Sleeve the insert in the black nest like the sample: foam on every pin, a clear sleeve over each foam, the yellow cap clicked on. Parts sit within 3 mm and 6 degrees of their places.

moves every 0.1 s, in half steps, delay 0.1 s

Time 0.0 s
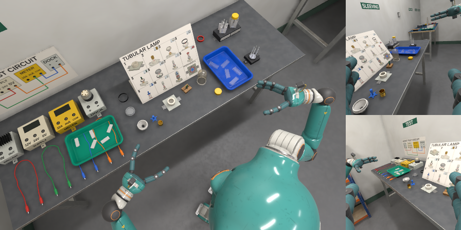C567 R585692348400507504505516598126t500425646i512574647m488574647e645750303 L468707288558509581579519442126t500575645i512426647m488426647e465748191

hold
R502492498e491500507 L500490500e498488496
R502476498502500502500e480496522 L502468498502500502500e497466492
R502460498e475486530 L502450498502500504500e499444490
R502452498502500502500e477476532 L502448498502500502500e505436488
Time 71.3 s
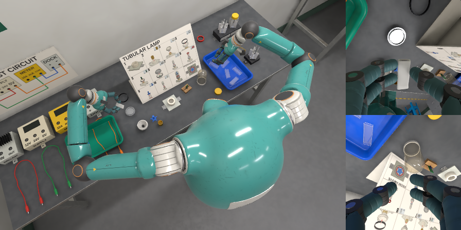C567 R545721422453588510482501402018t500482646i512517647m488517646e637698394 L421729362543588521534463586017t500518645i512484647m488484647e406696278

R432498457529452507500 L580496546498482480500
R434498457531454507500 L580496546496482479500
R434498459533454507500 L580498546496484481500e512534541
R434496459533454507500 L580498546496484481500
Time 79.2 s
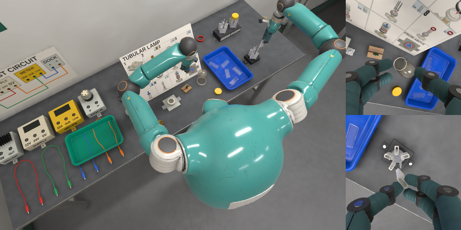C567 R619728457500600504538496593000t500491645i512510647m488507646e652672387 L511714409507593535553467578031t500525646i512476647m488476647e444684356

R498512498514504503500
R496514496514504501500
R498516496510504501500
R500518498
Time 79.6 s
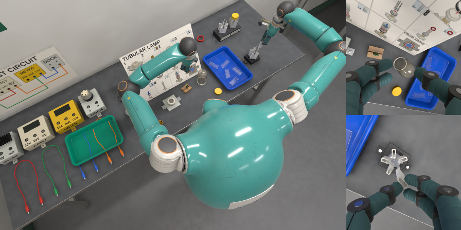C567 R619731456499599514540488591000t500491645i512510647m488507646e655671383 L511714409507593535553467578031t500525646i512476647m488476647e444684356

R500522500502500500500
R498526500
R500522500
R500516500
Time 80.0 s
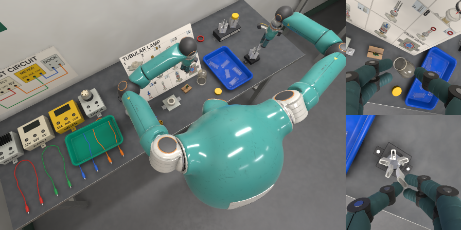C567 R619736456499599515541487590000t500491645i512510647m488507646e656672383 L511714409507593535553467578031t500525646i512476647m488476647e444684356

R500510500
R500506500
R500504500
hold
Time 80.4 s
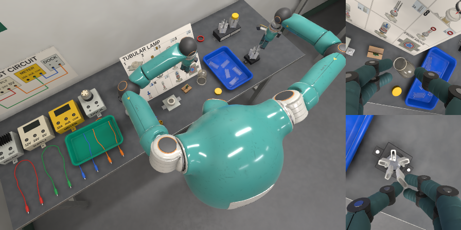C567 R619738456499599515541487590000t500491645i512510647m488507646e656673383 L511714409507593535553467578031t500525646i512476647m488476647e444684356

hold
hold
R500506500
R500516500
R502528500500496500500
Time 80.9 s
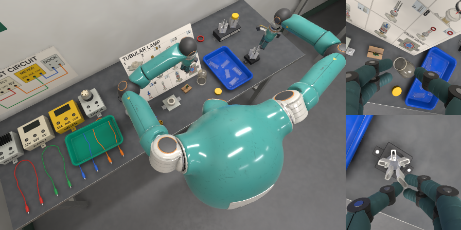C567 R619739456499599515541487590000t500491645i512510647m488507646e656673383 L511714409507593535553467578031t500525646i512476647m488476647e444684356

R502536500500492500500
R500540500500490500500
R500536502500490500500
R502524502500492500500
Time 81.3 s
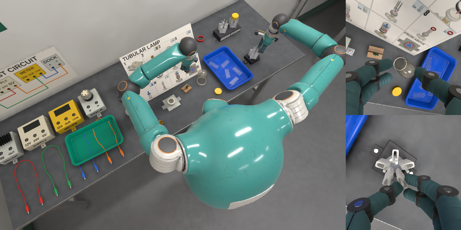C567 R619747456498599515535487593000t500491645i512510647m488507646e656676383 L511714409507593535553467578031t500525646i512476647m488476647e444684356

R500512500t500501500i500497499
Ri500499500
R500502500t500499500i500501500m500501500
Rt500498500i500502500m500503500
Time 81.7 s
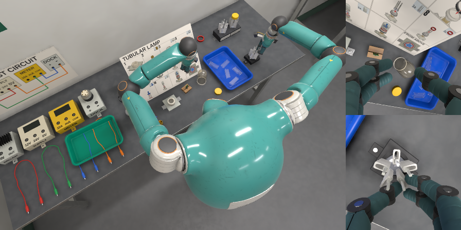C567 R619749457498599515533487594001t500491646i512510648m488507646e655678383 L511714409507593535553467578031t500525646i512476647m488476647e444684356

Rt500496500i500504500m500504500
Rt500495500i500504500m500505500
Rm500504500
Ri500501499
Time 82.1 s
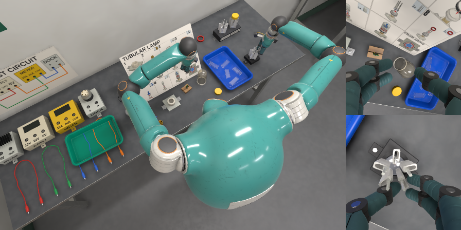C567 R619749457498599515533487593009t500487646i512514648m488511646e655678383 L511714409507593535553467578031t500525646i512476647m488476647e444684356

Ri500499499
hold
R500498500m500501500
R500488500
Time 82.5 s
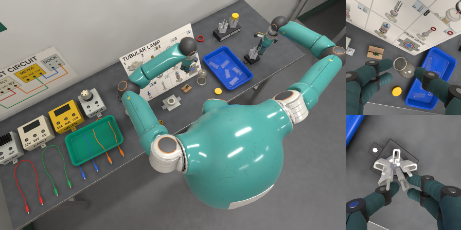C567 R619749457498599515533487593011t500485646i512514647m488513646e655678383 L511714409507593535553467578031t500525646i512476647m488476647e444684356

R500474500
R500454500
R496436498
R485426492502508504500
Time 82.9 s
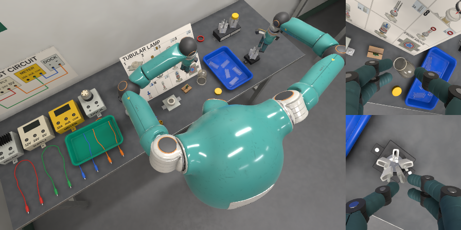C567 R619744457498599515533487593011t500485646i512514647m488514646e656676383 L511714409507593535553467578031t500525646i512476647m488476647e444684356

R470424483501518506500t500497500i500503500m500503500
R449422471503528508500
R429420463505536513500t500497500m500503500
R420420456505542515500e498466498
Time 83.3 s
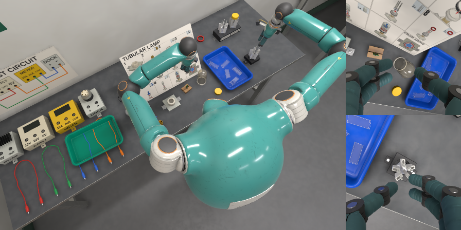C567 R610724452495598518548486586016t500483646i512516647m488516646e657669381 L511714409507593535553467578031t500525646i512476647m488476647e444684356

R416422453504544517500
R414424453504546519500
R412426453504546519500
R408436451502544518500
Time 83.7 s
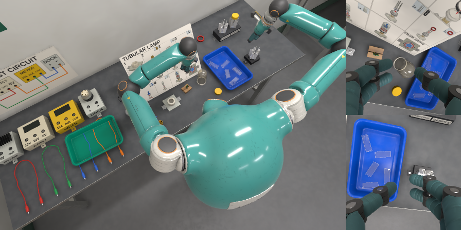C567 R593709443490596524573490568018t500482646i512517647m488517646e656663382 L511714409507593535553467578031t500525646i512476647m488476647e444684356

R405444450502544520500
R401452448502544520500
R399458446502544522500
R401462448502542522500
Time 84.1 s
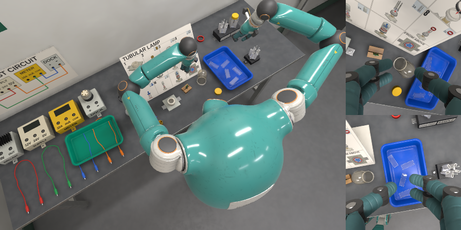C567 R569695431485594532593502536018t500482646i512517647m488517646e648663390 L511714409507593535553467578031t500525646i512476647m488476647e444684356

R410466453500538520500
R431474463500530516500
R456484475501520510500
R479492488499510506500
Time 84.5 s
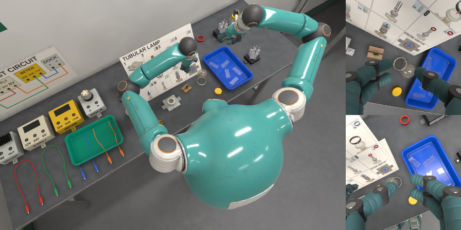C567 R551688422482591538598515512018t500482646i512517647m488517646e633662400 L510714409507593535553467578031t500525646i512476647m488476647e444684356

hold
hold
hold
hold
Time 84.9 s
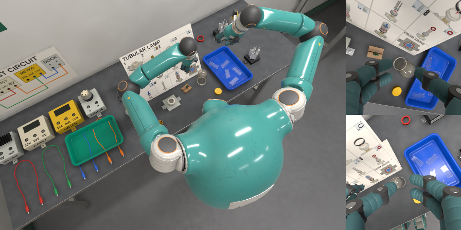C567 R550687421481591538598517509018t500482646i512517647m488517646e630662401 L511714409507593535553467578031t500525646i512476647m488476647e444684356

B501497495
B503490486
B506483476
B508477467
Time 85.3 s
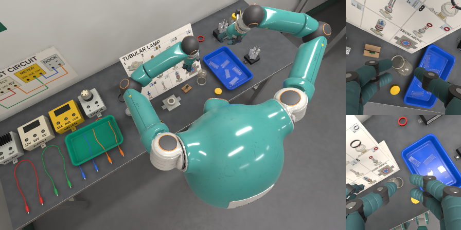C567 R552687422482591538598516508018t500482646i512517647m488517646e633662401 L513714410508593535555466577031t500525646i512476647m488476647e447685359

B510473460
B511469456
B511467453
B511466451
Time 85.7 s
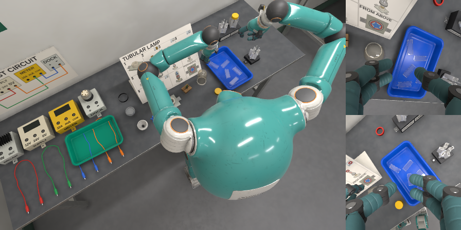C567 R580687428487591540598517494018t500482646i512517647m488517646e654662397 L540714423513593534565467569031t500525646i512476647m488476647e464685377

B511467451
B510470455
B509473460
B508477468
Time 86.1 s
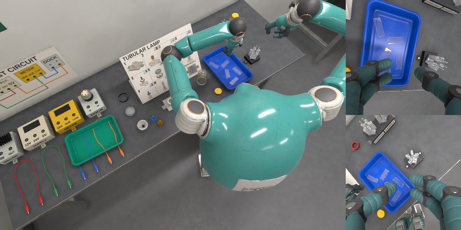C567 R611688431493591542597517480018t500482646i512517647m488517646e679662389 L570715431517593531574467559031t500525646i512476647m488476647e488684398

B506483476
B504490485
hold
hold
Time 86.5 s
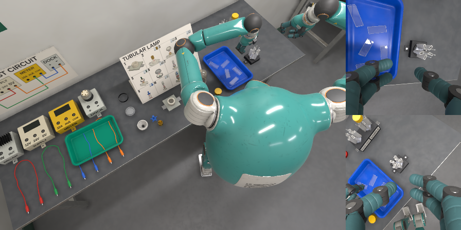C567 R625688431495591542595517474018t500482646i512517647m488517646e693662383 L584715433519593530578467554031t500525646i512476647m488476647e503684407

hold
hold
hold
R496506504499498506500 L497506506500508504500
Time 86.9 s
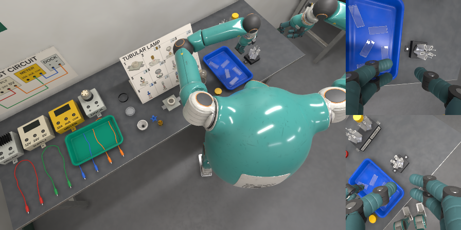C567 R624688430496591542595517474018t500482646i512517647m488517646e692662383 L583714433519593530577467554031t500525646i512476647m488476647e502684407

R485512507497498512500 L489514509499518508500
R475520510496496518500 L482524516499530512500
R466528515496494524500 L478532522498540518500
R464538516493492529500 L475538526498548520500
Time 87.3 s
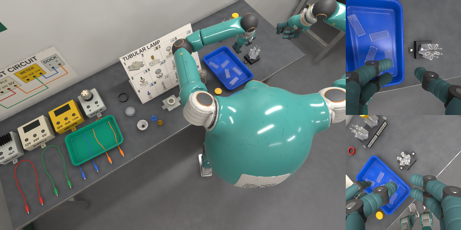C567 R620691432485590540594526476018t500482646i512517647m488517646e693665383 L581718436517595526588473540031t500525646i512476647m488476647e501684407

R464542515493492531500 L475542526496552520500
R469546513493492531500 L478546522496554520500
R473550511493490531500 L480548520496556518500
R477552510493490531500 L484550518494556518500
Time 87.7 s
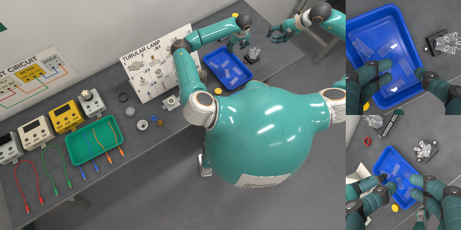C567 R612701436462586533586546480018t500482646i512517647m488517646e695675382 L575728441512598518599488502031t500525646i512476647m488476647e499685406

R479554510491492531500 L486552515492554515500
R479554512491492531500 L486554515492556515500
R477554512493492529500 L486554515493556513500
R475552510493494525500 L486552515493556511500
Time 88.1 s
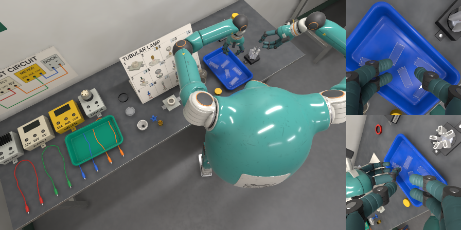C567 R607712438441577525575564482018t500482646i512517647m488517646e697687378 L572740444506599508592498461031t500525646i512476647m488476647e501686407

R473546509494496519500 L486552515491552509500
R477534508497496510500 L489552513493544507500
R483522504500498504500 L491550507495532506500
R492510503 L494538503498518504500
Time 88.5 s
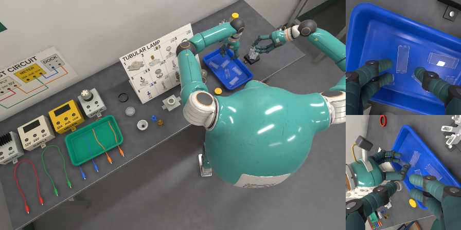C567 R602721440431570520567572482018t500482646i512517647m488517646e694698377 L570750447502600502575500434031t500525646i512476647m488476647e505689407

R498502500 L498526502500508502500
hold
L500504500
hold
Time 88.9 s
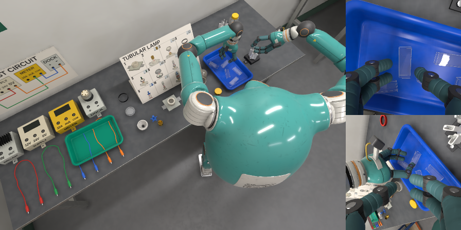C567 R600722440431569521567572482018t500482646i512517647m488517646e693699377 L569756447500600500568500427031t500525646i512476647m488476647e507692406

L500500500
L502500500
L506508503500498500500
L508518503500496500500
L508528501
L506534501500498500500
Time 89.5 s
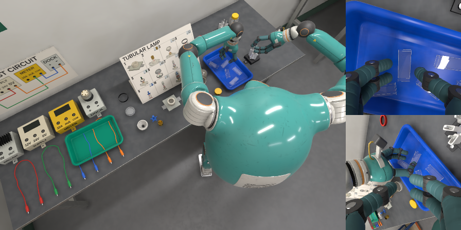C567 R600722440431569521567572482018t500482646i512517647m488517646e693699377 L570758448500600500569501428031t500525646i512476647m488476647e508693406

L502530502
L500520500
L500512500
L502506500
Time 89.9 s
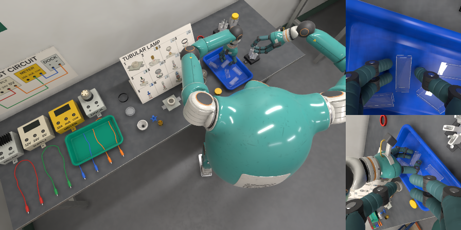C567 R600722440431569521567572482018t500482646i512517647m488517646e693699377 L571764448500600500570500429031t500525646i512476647m488476647e510695405

L502502500
hold
L500502500
Lm500500499
hold
L500500500
L500498500t500496500i500505500m500504500
Lt500495500
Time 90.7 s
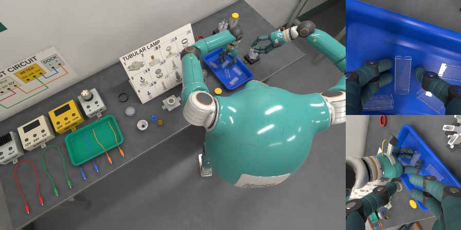C567 R600722440431569521567572482018t500482646i512517647m488517646e693699377 L571765448500600500570500429031t500524646i512476647m488477646e510696405

hold
Li500502499m500501500
Lt500498499i500502499m500501500
hold
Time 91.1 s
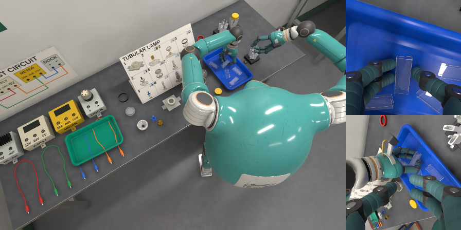C567 R600722440431569521567572482018t500482646i512517647m488517646e693699377 L571765448500600500570500429022t500520646i512481647m488480646e510696405

hold
Lt500499500
hold
hold
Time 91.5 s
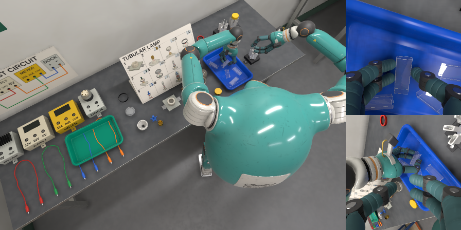C567 R600722440431569521567572482018t500482646i512517647m488517646e693698377 L571765448500600500570500429022t500519645i512481646m488480646e510696405

hold
hold
L500498500
L500494500
L500488500
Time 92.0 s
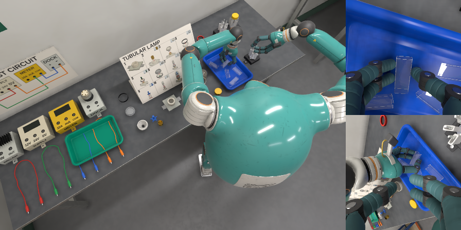C567 R600722440431569521567572482018t500482646i512517647m488517646e693699377 L571764448500600500570500429022t500519645i512481646m488480646e510696405

L500472500
L500456500500496500500
L500448500500486496500e488486503
L502448498501478490500
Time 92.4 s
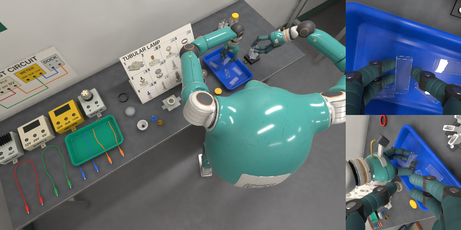C567 R600722440431569521567572482018t500482646i512517647m488517646e693698377 L571757448500600501572500431022t500519645i512481646m488480646e509693406

L502460498501466486500
L504470498502454482500
L506476497500448480500
L504478496498446480500
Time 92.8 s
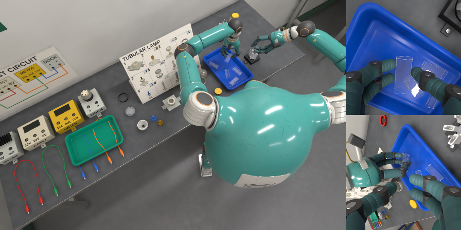C567 R600722440431569521567572482018t500482646i512517647m488517646e693699377 L572749447511599504589492454022t500519645i512481646m488480646e503692406

L506478497498448478500
L506480497496448478500
L506478497494448477500
L504480496492448477500
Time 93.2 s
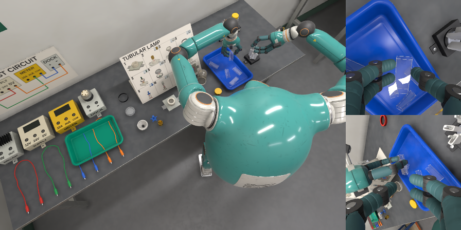C567 R600722440431569521567572482018t500482646i512517647m488517646e693699377 L574744447525596509597476493022t500519645i512481646m488480646e496694404

L504480498490450475500
L506480497488450475500
L506478497487450473500
L504478496487452473500
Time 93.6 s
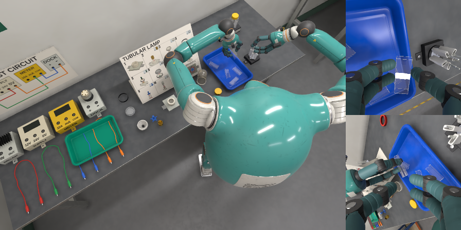C567 R600722440431569521567572482018t500482646i512517647m488517646e693699377 L575739446538591514586459532022t500519645i512481646m488480646e490698401

L506480497485454472500
L508482497481454472500
L508482497479454472500
L511484495479456472500e494534481
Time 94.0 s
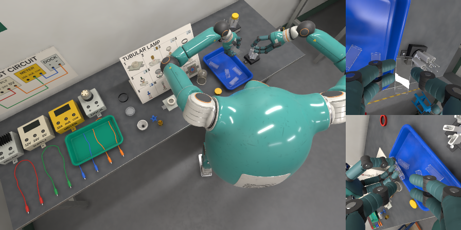C567 R600722440431569521567572482018t500482646i512517647m488517646e693699377 L577734445551584518558451565022t500519645i512481646m488480646e486703397

L513486493477458470500
L517486494477458470500
L517486496475460469500
L517488496475464469500
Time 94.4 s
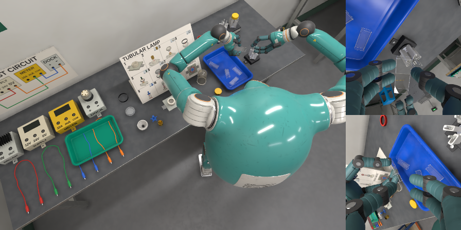C567 R600722440431569521567572482018t500482646i512517647m488517646e693698377 L580730444562575523522455587022t500519645i512481646m488480646e485710393

L518498498478470476500
R498500500 L522506502486478482500
L520510504491488489500
L516510504496494496500
